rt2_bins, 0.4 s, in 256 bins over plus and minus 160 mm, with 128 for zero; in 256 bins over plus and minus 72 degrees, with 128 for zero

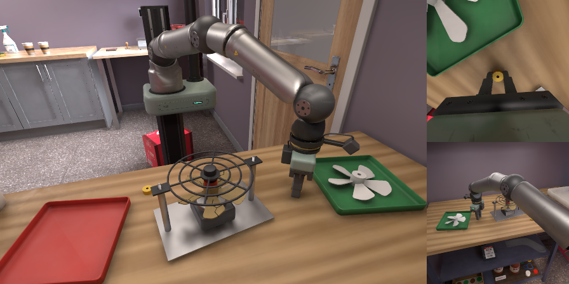R 715 240 865, 0 0 -100, 81 -59 0, 23. Base. Camera 1082 -63 1258, -84 22 -50, 27 96 -3

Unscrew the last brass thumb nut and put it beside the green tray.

0 128 128 128 128 128 128 148 128 128 128
